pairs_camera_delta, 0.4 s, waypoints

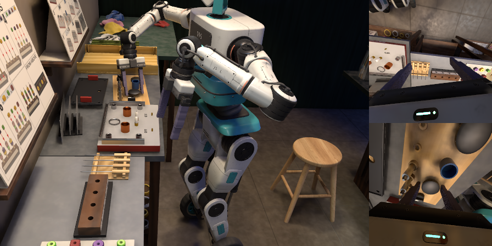R -246 -151 1758, 8 97 22, 90 -16 39, 68. L -55 4 1154, -26 87 42, 36 49 -79, 128. Base. Camera 806, 7 -86 -51

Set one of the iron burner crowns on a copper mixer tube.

R: position x=+0 y=+0 z=+0 rotation rx=+0.1 ry=+0.0 rz=+0.1 grip=-21 | base forward=+0 left=+0 turn_left=+0.0
